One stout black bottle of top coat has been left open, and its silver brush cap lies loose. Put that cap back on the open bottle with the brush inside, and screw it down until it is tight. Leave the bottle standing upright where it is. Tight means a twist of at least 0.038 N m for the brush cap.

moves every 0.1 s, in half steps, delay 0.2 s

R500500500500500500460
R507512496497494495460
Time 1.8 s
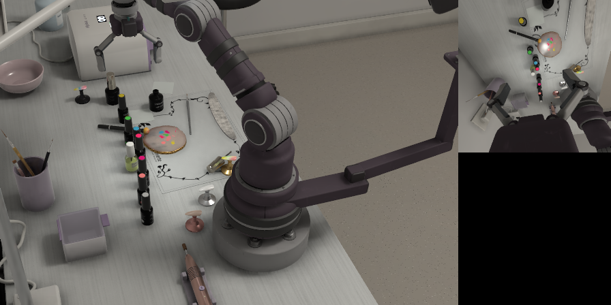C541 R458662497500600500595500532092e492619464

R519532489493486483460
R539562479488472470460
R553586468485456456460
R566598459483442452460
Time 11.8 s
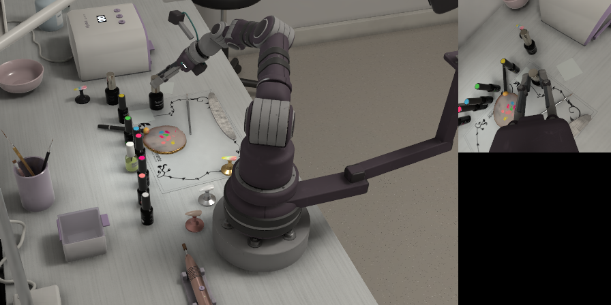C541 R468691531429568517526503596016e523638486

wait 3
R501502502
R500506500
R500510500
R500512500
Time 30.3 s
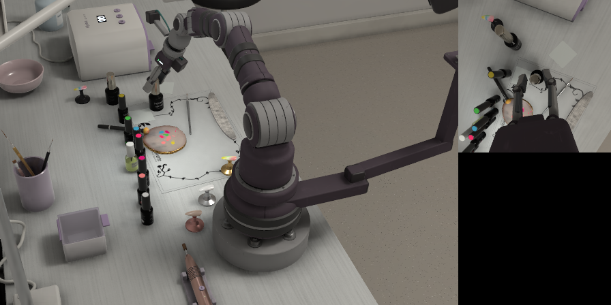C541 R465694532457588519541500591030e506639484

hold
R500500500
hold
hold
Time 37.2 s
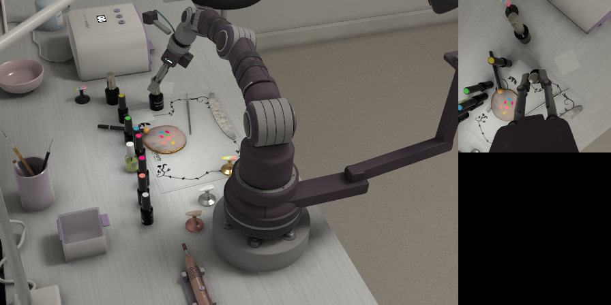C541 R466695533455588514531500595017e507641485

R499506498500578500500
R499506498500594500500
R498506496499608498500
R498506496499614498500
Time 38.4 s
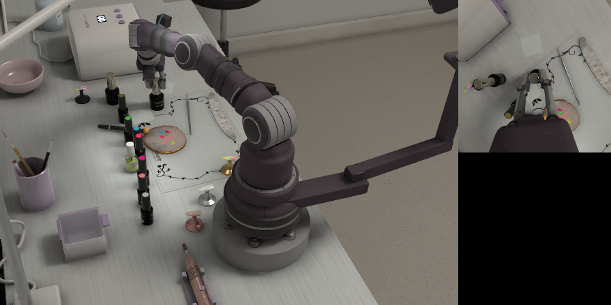C541 R465695532504588546600500490017e488644475

R497506499500524500500
R499506498500518500500
R501506497500512500500
hold
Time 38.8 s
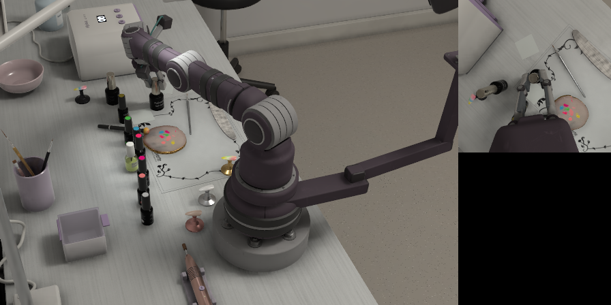C541 R465695532511588546597500476017e487650473

hold
hold
R500500500500500500500
hold
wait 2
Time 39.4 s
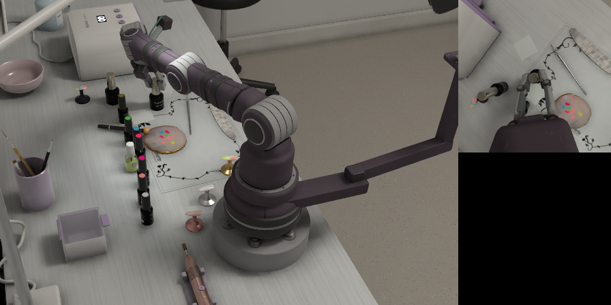C541 R465695532512588546596501473017e487650473

R500500500500500500513
hold
hold
hold
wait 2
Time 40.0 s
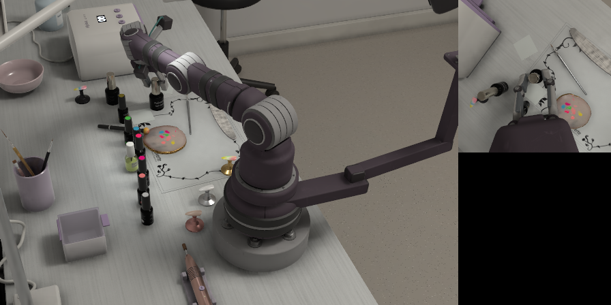C541 R465695532512588546596501473031e487650473

R500500500499500498500e500492500
Re500484500
R500500500500492500500
R500500500500482500500
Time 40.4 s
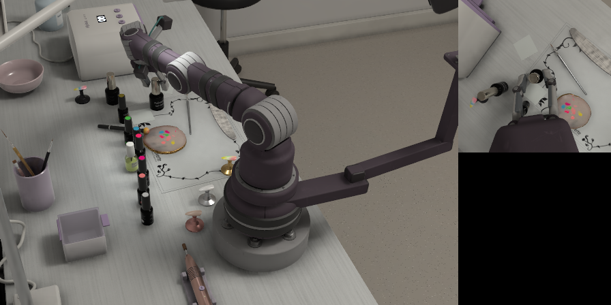C541 R465695532513588546596500473031e487649473

R502500499502466499500
R502500499502452499500
R502498499504428500500
R500498500505404502500
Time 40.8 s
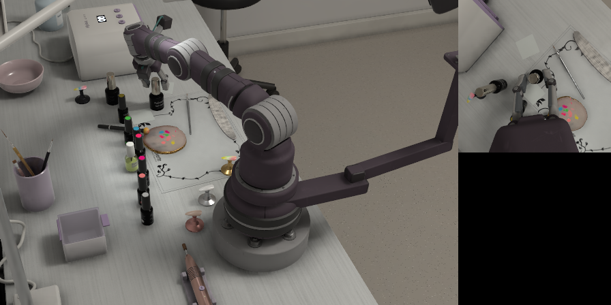C541 R465695533506588547599500489031e488640474

R502500499508380502500e565438519
R502500499507364505500
R504500498507360508500
R502500499505360509500
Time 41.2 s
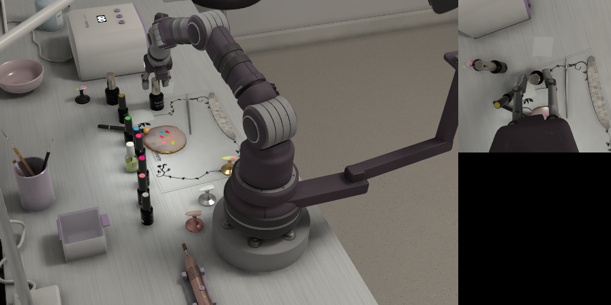C541 R465695533476586545588499548031e498629477

R503500501505380509500
R505500502506408506469
R507500501504444503500
R505500502503472501500
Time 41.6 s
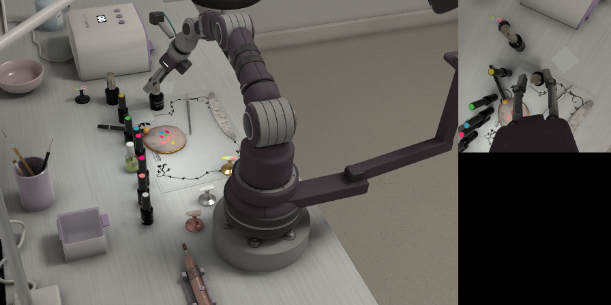C541 R465695533448583519535501594031e508639484

hold
hold
hold
hold
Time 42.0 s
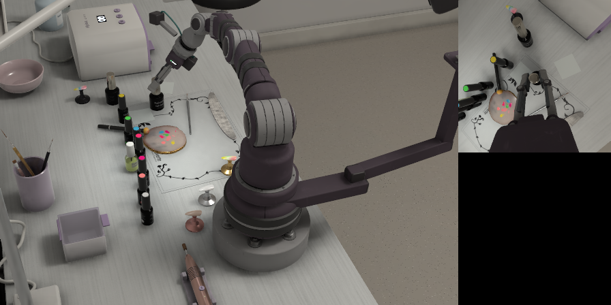C541 R466695533446583513523500597018e510644486

R500504500500502500500
R499506498500506500500
R499508498500514500500
R499508498500524500500
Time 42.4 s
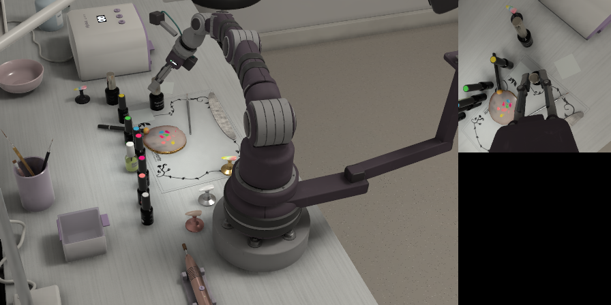C541 R466695533446583514524500597017e510643486

R499508498498540501500
R499508498497556499500
R499508498497574499500
R500508496499588498500
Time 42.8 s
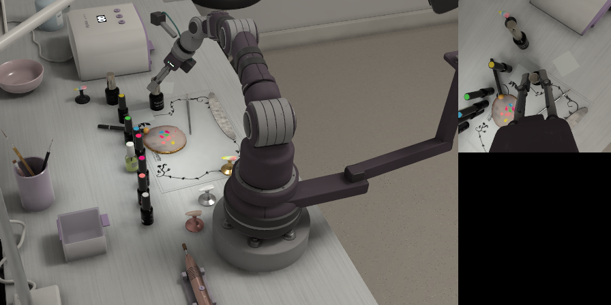C541 R466695533449583524542500591017e507636483

R500510496499600498500
R500514496499608498500
R500514496500600500500
R500516496498584501500
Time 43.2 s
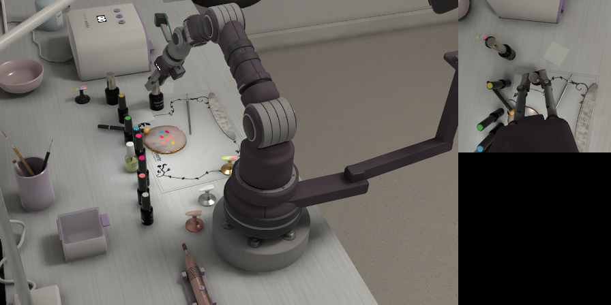C541 R465695533468583546582500557017e500628477

R501514497498568501500
R499514498498558501500
R499514498497554499500
R499514498497552499500
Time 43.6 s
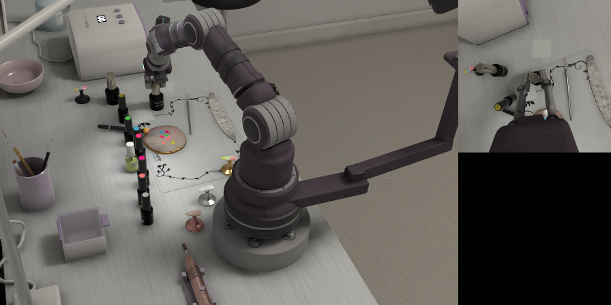C541 R465695533491582556599500517017e493630474

R499516498498546501500
R502516499498540501500
R502516499498532501500
R502514499498528501500
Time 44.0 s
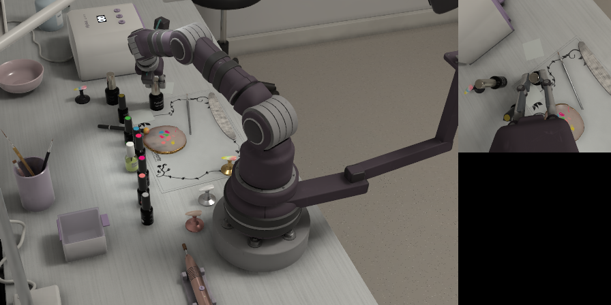C541 R465695533506582557600500490017e487637472

R502516499498522501500
R502516499498520501500
R502514499497514499500
hold
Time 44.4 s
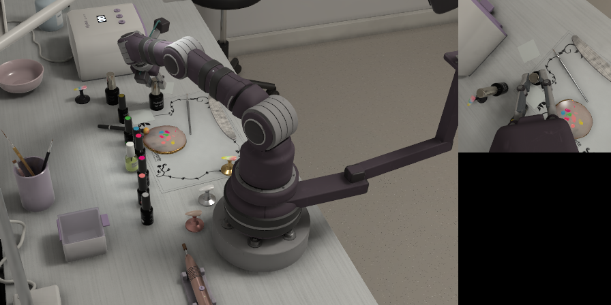C541 R465695533513582555597500477017e485643471

hold
R502516499498502501500
hold
hold
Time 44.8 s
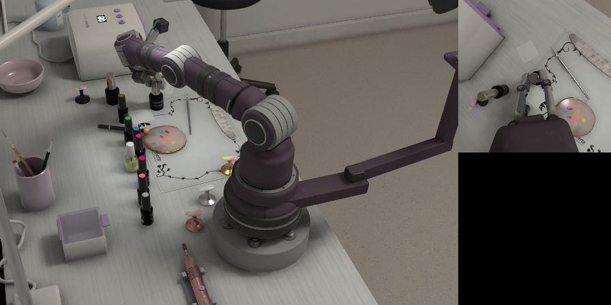C541 R465695533515582555596500473017e484646471

R504508498
R504504498497500499522
R504502498
hold
R500500500
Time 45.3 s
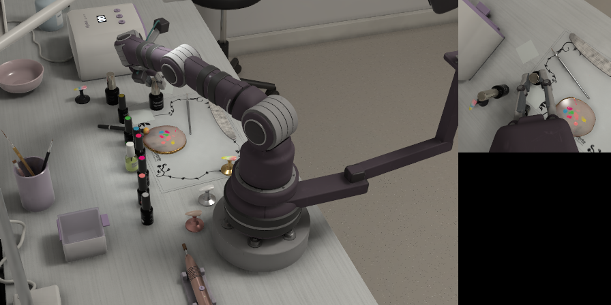C541 R465695532515583554596500473021e485645471

hold
hold
R499496498
R496476489
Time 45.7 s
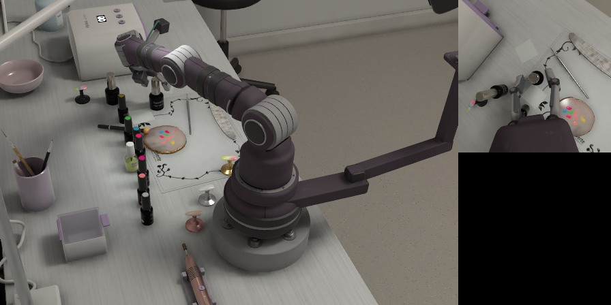C541 R465695532515583554596500473039e485646471

R494452476500500500521
R490430465
R489422460
R491430464
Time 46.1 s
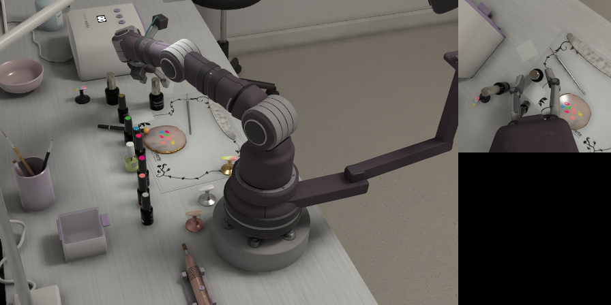C541 R464689529515583554596500473041e484639469

R494446472
R496466484
R498484492
hold
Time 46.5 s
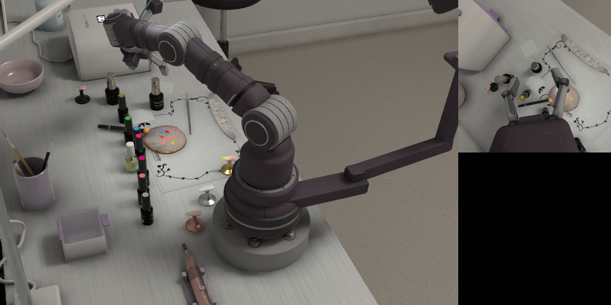C541 R463679524515583554596500473060e484631466

hold
hold
hold
hold
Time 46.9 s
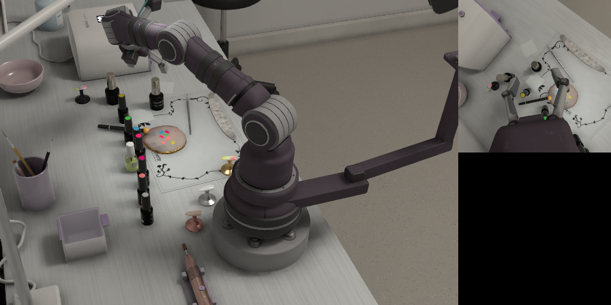C541 R462678524515583554596500473060e484631465

hold
hold
hold
hold
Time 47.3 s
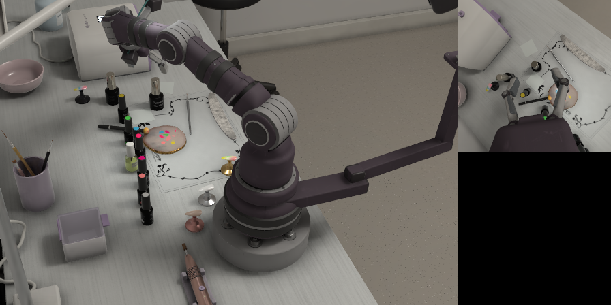C541 R463679524515583554596499473060e484631465

hold
hold
hold
hold
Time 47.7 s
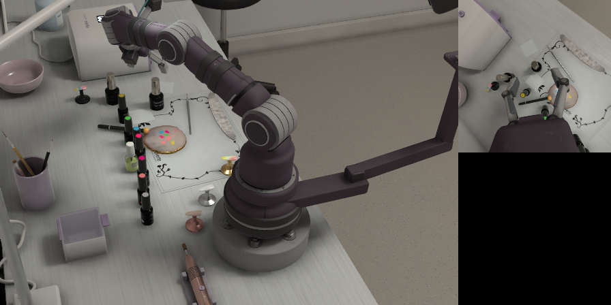C541 R463679524515583554596499473060e484631465

done
